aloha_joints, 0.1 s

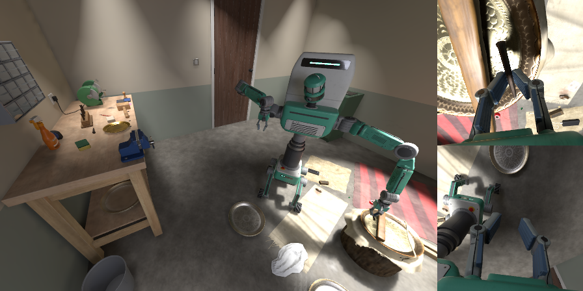R joints 152 52 49 123 -54 -84 55, 366 -300 928, 0 0 -100, 0 -100 0, 30. L joints 89 62 12 79 -55 -14 -11, 298 661 382, 0 3 -100, -6 -100 -3, 10. Torso joints 105. Base. Camera 1492 -112 1515, -74 -36 -57, -45 89 1
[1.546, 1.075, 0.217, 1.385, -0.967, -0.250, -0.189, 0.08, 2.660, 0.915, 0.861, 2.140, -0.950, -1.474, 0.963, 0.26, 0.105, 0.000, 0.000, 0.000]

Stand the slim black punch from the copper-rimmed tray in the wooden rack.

[1.795, 1.081, 0.035, 1.520, -1.037, -0.265, -0.134, 0.00, 2.661, 0.915, 0.856, 2.142, -0.951, -1.469, 0.962, 0.26, 0.106, 0.000, 0.000, 0.000]
